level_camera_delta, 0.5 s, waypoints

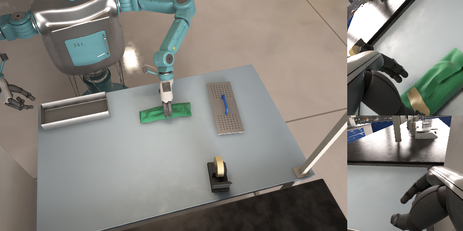R -573 914 704, 70 71 8, 12 0 -99, 14, tips 15 27 125, 15 67 125, 7 44 74. L -44 1059 788, -1 100 0, -19 0 98, 73, tips 15 -3 124, 22 -90 126, 4 -91 126. Base. Camera 1935, -1 82 57, 100 1 0

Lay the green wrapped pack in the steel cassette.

R500500500500500500499t500499500i500500500m500500500 L501529501500500500499t500500500m500500500
